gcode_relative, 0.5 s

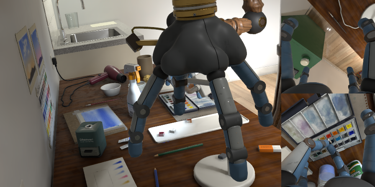R 444 -122 71, 0 1 -100, 96 26 0, 0, tips 0 -9 177, 116 0 177, 0 8 176, -116 0 177. L 680 661 288, 0 0 -100, 0 -100 0, 195, tips 0 110 179, 110 0 179, 0 -110 179, -110 0 179. Base. Camera 848 1082 526, -17 -93 -34, -97 22 -12

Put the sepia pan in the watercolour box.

T1 G91 G1 X-4.4 Y-64.8 Z-16.8 A-0.2 B0.0 C-15.5 S0.3
